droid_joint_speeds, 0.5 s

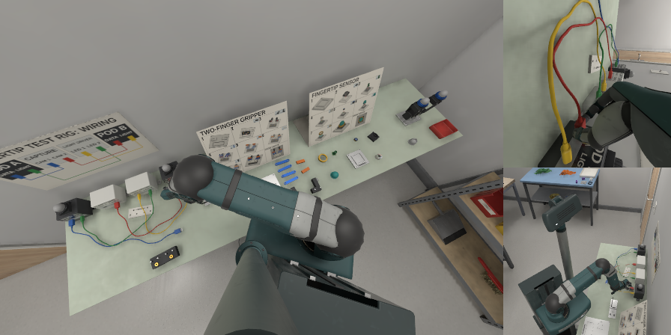R joints -88 70 95 -40 -64, 111 634 43, 56 48 -68, -69 72 -6, 4, tips 17 34 124, 16 61 125, 7 45 62. Torso joints 788. Base. Camera -7 188 894, 35 10 -93, 27 -96 0

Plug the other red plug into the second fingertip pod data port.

[0.02, 0.02, -0.02, -0.04, -0.05, 1.00, 0.000, 0.010, -0.008, 0.001, -0.010, -0.008, 0.000, 0.000, 0.000, 0.000, 0.000, 0.000, 0.002]
